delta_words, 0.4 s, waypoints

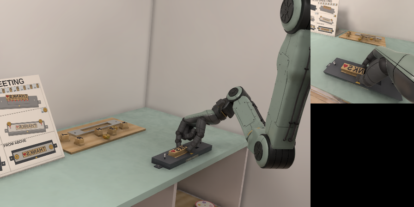R 157 545 1472, -31 87 -39, -78 0 62, 12, tips 21 36 148, 21 81 150, 9 54 75, -13 51 67. Base. Camera 585, 2 26 97, 100 -8 0

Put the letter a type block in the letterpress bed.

R left 3 up 28 away 4 ccw 1 tipright 1 open 15t499487500i499507500m499499510r500498510 B500500500
